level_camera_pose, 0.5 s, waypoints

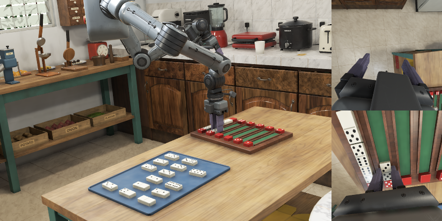R 171 576 1740, 0 100 0, 62 0 -79, 26. L 248 377 2356, 39 91 14, 49 -7 -87, 94. Base. Camera 1434, -2 27 96, 100 8 0
R543644685500600500562500421026 L562594839539591514549493413094 B500500500

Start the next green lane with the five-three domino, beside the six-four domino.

R543644685500600501562500421041
